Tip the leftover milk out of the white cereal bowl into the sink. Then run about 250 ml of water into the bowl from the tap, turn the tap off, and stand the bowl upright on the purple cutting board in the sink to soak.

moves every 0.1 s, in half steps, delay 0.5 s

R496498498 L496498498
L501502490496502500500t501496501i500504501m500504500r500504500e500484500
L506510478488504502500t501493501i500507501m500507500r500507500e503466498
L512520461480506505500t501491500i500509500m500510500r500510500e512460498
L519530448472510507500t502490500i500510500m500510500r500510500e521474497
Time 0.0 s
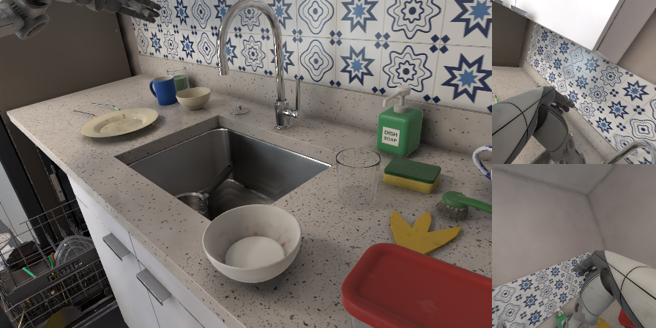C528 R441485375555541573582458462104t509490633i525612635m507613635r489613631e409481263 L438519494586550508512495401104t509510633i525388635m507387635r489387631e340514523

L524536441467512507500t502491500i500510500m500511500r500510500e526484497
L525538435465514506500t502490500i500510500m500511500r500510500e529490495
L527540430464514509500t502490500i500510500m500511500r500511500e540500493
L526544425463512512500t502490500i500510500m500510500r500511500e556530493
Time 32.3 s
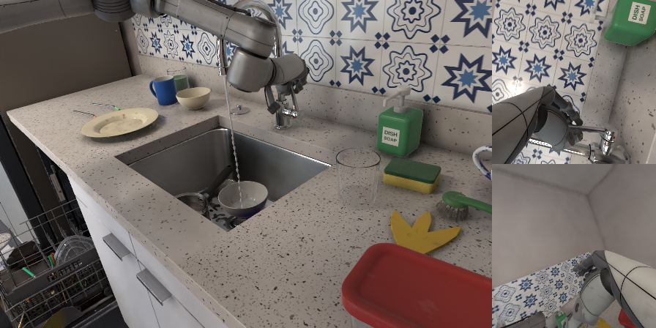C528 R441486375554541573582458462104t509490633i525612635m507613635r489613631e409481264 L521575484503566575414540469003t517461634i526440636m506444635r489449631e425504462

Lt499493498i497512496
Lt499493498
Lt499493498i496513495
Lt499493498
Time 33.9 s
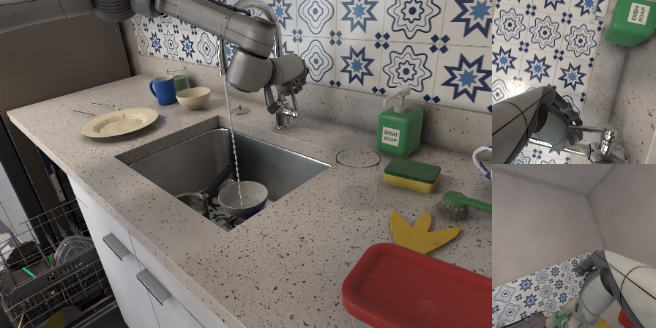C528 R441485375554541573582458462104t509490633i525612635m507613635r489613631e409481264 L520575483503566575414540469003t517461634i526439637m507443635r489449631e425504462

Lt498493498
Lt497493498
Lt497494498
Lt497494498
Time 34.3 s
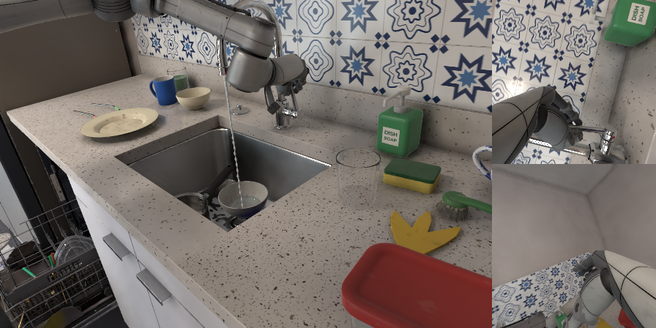C528 R441486375554541573582458462104t509490633i525612635m507613635r489613631e409481264 L521575483503566575414540469003t517461634i525440637m507443635r489449631e425504462

Lt497494498
Lt497493497
Lt497493497
Lt497494498
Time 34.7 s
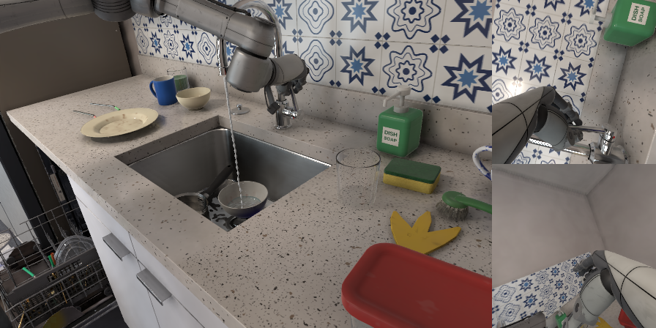C528 R441486375554541573582458462104t509490633i525612635m507613635r489613631e409481264 L521575483503566575414539469003t517461634i525439637m507443635r489449631e425504462

Lt497494498
Lt497494498
Lt497493498
Lt497493498
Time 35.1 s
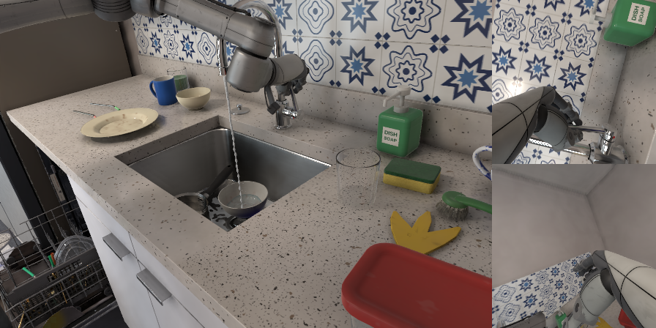C528 R441486375554541573582458462104t509490633i525612635m507613635r489613631e409481264 L521575483503566575414539469003t517461634i525440637m507443635r489449631e425504462

Lt497493498
Lt497493498
Lt497493498
Lt497493498
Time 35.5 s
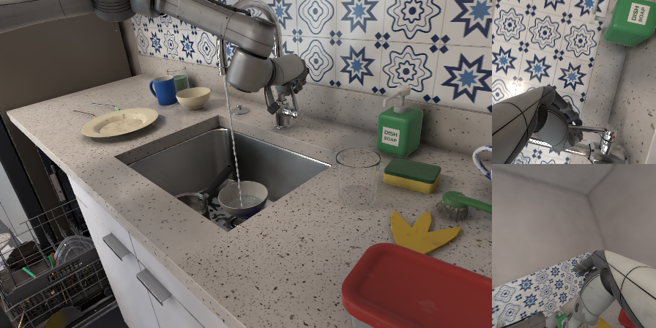C528 R441486375554541573582458462104t509490633i525612635m507613635r489613631e409481264 L521575483503566575414540469003t517461634i525440637m507444635r489449631e425504462

Lt497493498
Lt497493498
Lt497493498
Lt497493498
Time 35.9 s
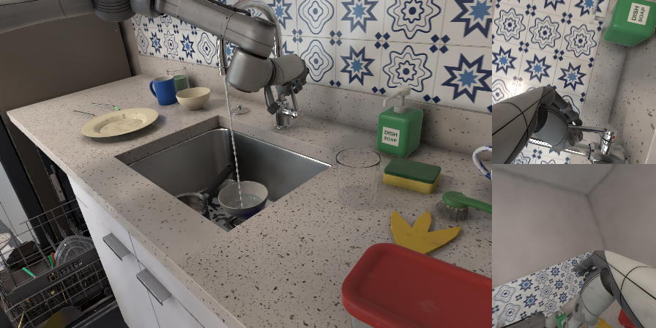C528 R441486375554541573582458462104t509490633i525612635m507613635r489613631e409481264 L521575483503566575414540469003t517461634i525440637m507444635r489449631e425504462

Lt497493498
Lt497493498
Lt497493498
Lt497493498
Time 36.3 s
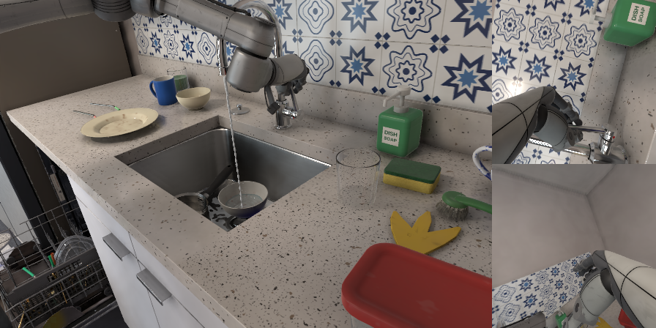C528 R441486375554541573582458462104t509490633i525612635m507613635r489613631e409481264 L521575483503566575414539469003t517461634i525440637m507444635r489449631e425504462

Lt497493498
Lt497493498
Lt497493498
Lt497493498m500500499
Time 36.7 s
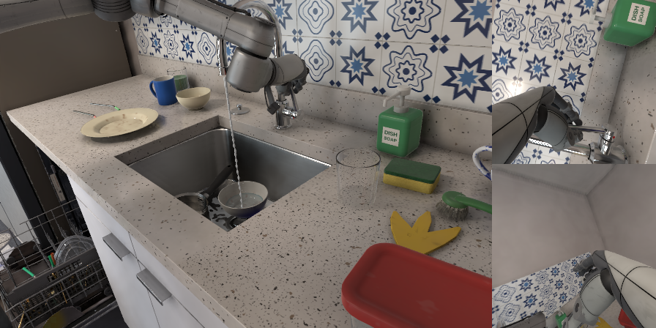C528 R441486375554541573582458462104t509490633i525612635m507613635r489613631e409481264 L521575483503566575414539469003t517461634i525440637m507444635r489449631e425504462

Lt497493498
Lt497493498
Lt497493498m500501500
Lt497493497
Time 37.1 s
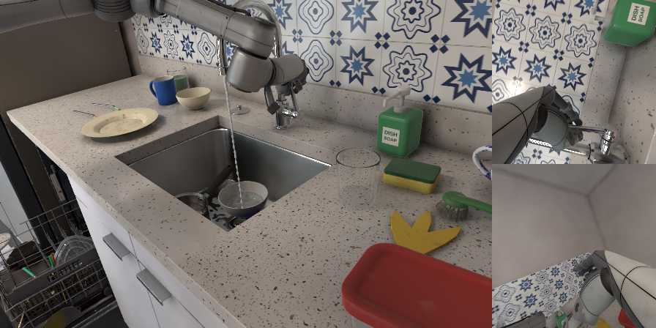C528 R441486375554541573582458462104t509490633i525612635m507613635r489613631e409481264 L521575483503566575414539469003t517461634i525440637m507444635r489449631e425504462

Lt497493498
Lt497493498
Lt497493498
Lt497493498
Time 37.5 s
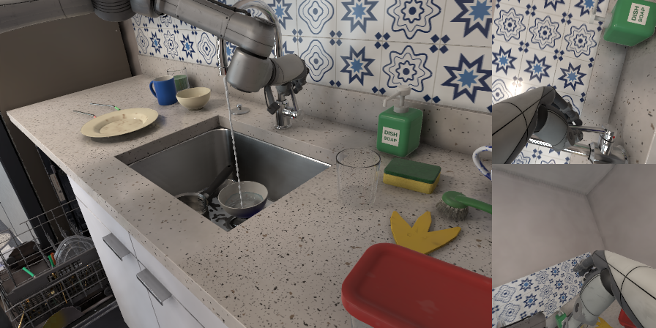C528 R441486375554541573582458462104t509490633i525612635m507613635r489613631e409481264 L520575483503566575414539469004t517461634i525440637m507443635r489449631e425504462

Lt497493498
Lt497493498
Lt497493498
Lt497493498
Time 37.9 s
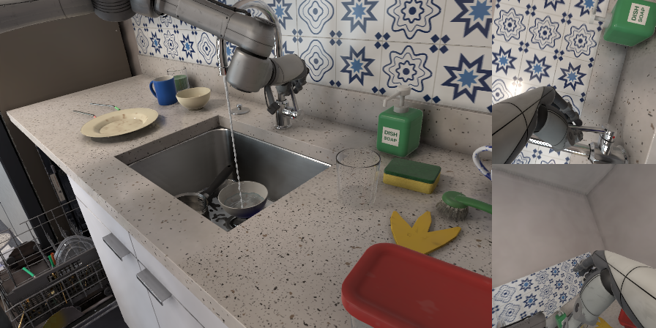C528 R441486375554541573582458462104t509490633i525612635m507613635r489613631e409481264 L521575483503566575414539469004t517461634i525440637m507443635r489449631e425504462

Lt497493498
Lt497493498
Lt496493498
Lt496493498
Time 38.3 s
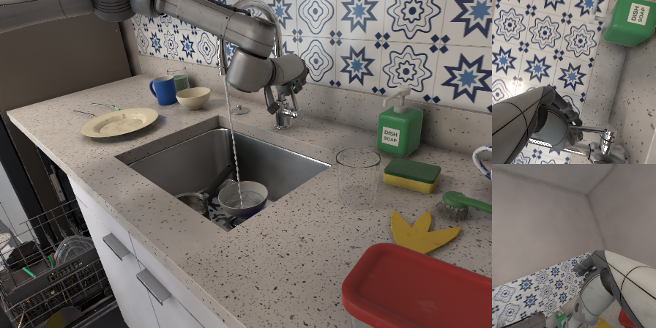C528 R441486375554541573582458462104t509490633i525612635m507613635r489613631e409481264 L521575483503566575414539469004t517461634i525440637m507443635r489449631e425504462

Lt496493498
Lt496493498
Lt496493498
Lt496493498
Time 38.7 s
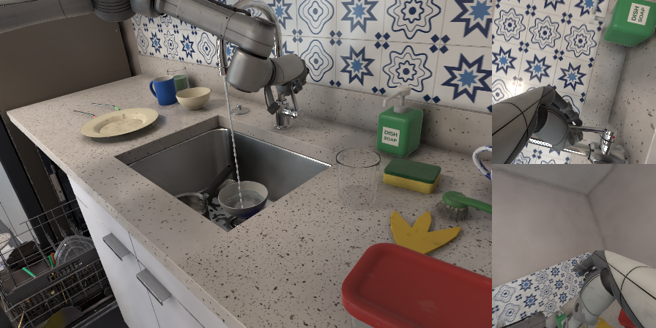C528 R441486375554541573582458462104t509490633i525612635m507613635r489613631e409481264 L520575483503566575414539469004t517461634i525440637m507443635r489449631e425504462

L497498499499500503500t496493498
L504494507497498506500t496493498
L510492513493498508500t496493497i498513495
L514490517492500509500t497491497m500502499
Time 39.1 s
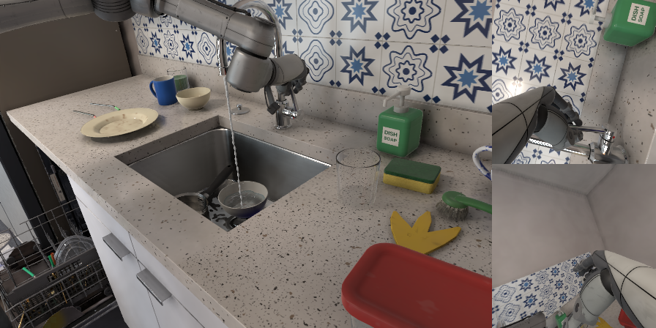C528 R441486375554541573582458462104t509490633i525612635m507613635r489613631e409481264 L520575483503566575414539469004t517461634i525440637m507443635r489449631e425504462

L517490518492502509500t497487496i499507497
L519492517491502508500t498485495i500502499
L521494516491500508500t498485496
L521496513492500509500t497486496
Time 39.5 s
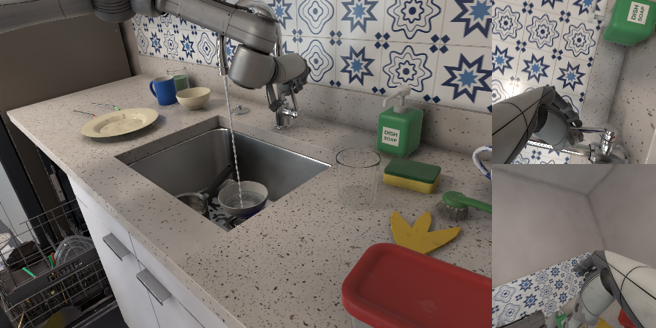C528 R440485374554541573582458462104t509490633i525612635m507613635r489613631e409481264 L521574484500567574413536467005t516464635i524443636m507444635r489449631e426504461

L518496511492502507500t497487497
L509498504495502503500t497487496
L503498498t497487496
Lt497486496i499500500
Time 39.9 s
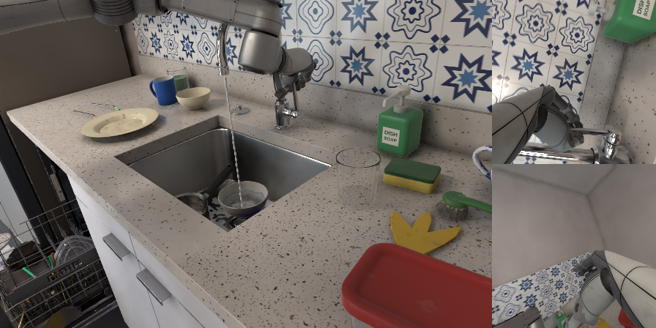C528 R440485375554541573582458462104t509490633i525612635m507613635r489613631e409481264 L525574488495572569410527465003t516466635i524448634m507445634r489449631e426506461

Lt497486496
Lt497486496
L499498498500500500500t502485496i500502499
Lt502485496
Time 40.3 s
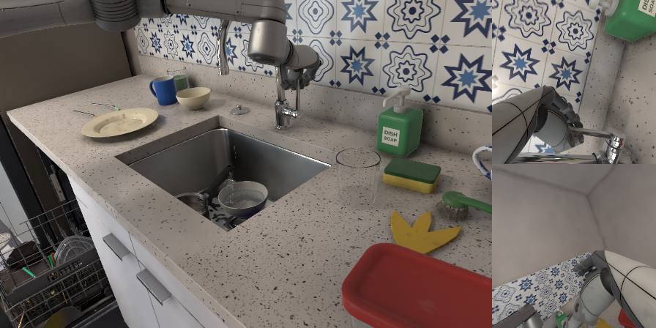C528 R440485374555541573582458462104t509490633i525612635m507613635r489613631e409481264 L527574490491575566409521464003t516466635i524448634m507445634r489449631e427509459

Lt501486496
L500498496t501487496
Lt501490497
Lt500497499i500501500
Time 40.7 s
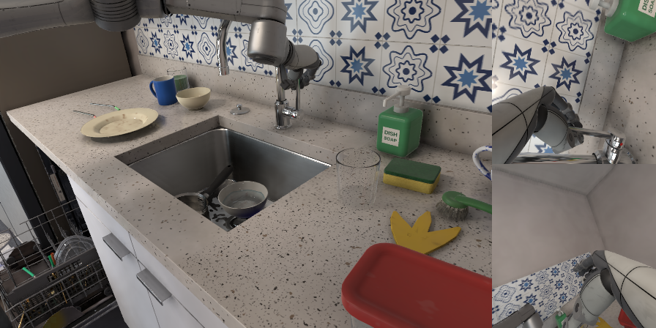C528 R440485374555541573582458462104t509490633i525612635m507613635r489613631e409481264 L527574490492575566409521464003t516466635i524448634m507445634r489449631e427509459

Lt500501500i500499500
Lt500501500m500499500r500499500
Lm500498500r500498500
Lt500499500i500498500r500498500
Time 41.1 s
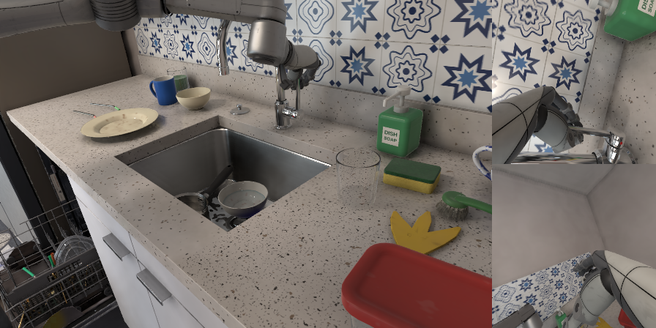C528 R440485374554541573582458462104t509490633i525612635m507613635r489613631e409481264 L527574491491575566409521464001t516464634i524448633m507445634r489449631e427509460

R496498498 Lt500501499i500496500m500496500r500496500
Lt499504499i501490501m500491501r500492500
Lt499507499i501484502m500486501r500489500
Lt498510499i501483502m500485501r500486500
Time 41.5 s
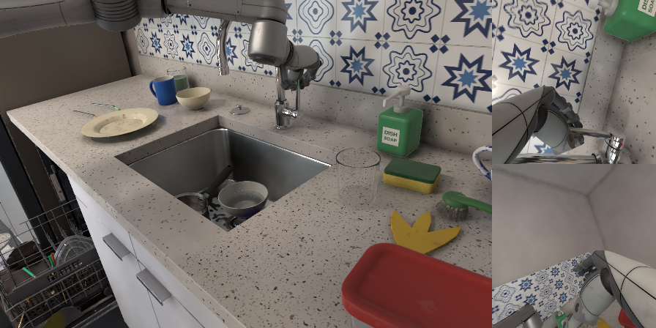C528 R441486374554541573582458462104t509490633i525612635m507613635r489613631e409481264 L527574491491575566409521464006t515468635i524448633m507445634r489448631e427509459

Lt499508500i500486501m500488501r500484500
Lt499503500r500487500
Lt500499501m500497500
Lt500497500
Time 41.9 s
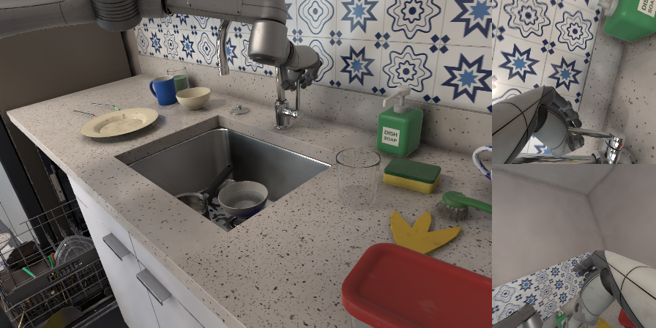C528 R441485374554541573582458462104t509490633i525612635m507613635r489613631e409481264 L527574490491575566409521464016t515471634i525440634m507437634r489441631e427509459

L497494495i500499500
L499480482
L499466466499496498500t500499500
L488462454496488493500
